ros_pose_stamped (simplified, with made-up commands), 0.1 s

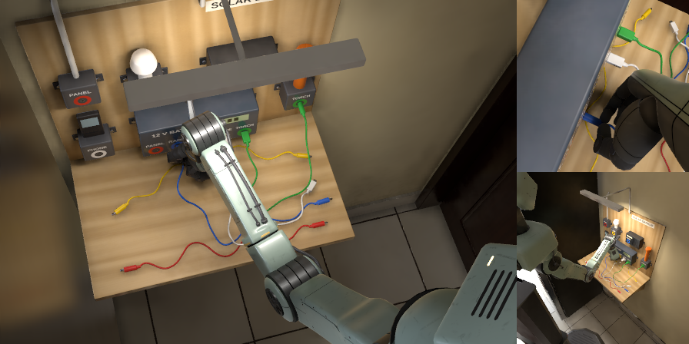R 725 -65 992, 50 44 -75, -37 -67 -64, 0, tips 20 45 129, 25 66 131, 8 52 88, -14 48 79. Base. Camera 134 317 2405, 29 -32 -90, -64 -76 7
pose: {position: {x: 0.7251, y: -0.0653, z: 0.9920}, orientation: {x: -0.894, y: 0.272, z: -0.189, w: 0.301}}
gripper: {position: 0.0000}
thumb: {thumb_x: 0.0204, thumb_y: 0.0453, thumb_z: 0.1289}
index: {index_x: 0.0246, index_y: 0.0657, index_z: 0.1315}
middle: {middle_x: 0.0082, middle_y: 0.0524, middle_z: 0.0881}
ring: {ring_x: -0.0135, ring_y: 0.0483, ring_z: 0.0789}
base: {forward: 0.0000, left: 0.0000, turn_left: 0.000}

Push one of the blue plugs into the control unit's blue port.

pose: {position: {x: 0.7316, y: -0.0674, z: 0.9929}, orientation: {x: -0.894, y: 0.271, z: -0.191, w: 0.301}}
thumb: {thumb_x: 0.0229, thumb_y: 0.0517, thumb_z: 0.1260}
index: {index_x: 0.0256, index_y: 0.0587, index_z: 0.1275}
middle: {middle_x: 0.0082, middle_y: 0.0524, middle_z: 0.0851}
ring: {ring_x: -0.0135, ring_y: 0.0493, ring_z: 0.0759}
base: {forward: 0.0002, left: 0.0000, turn_left: -0.001}
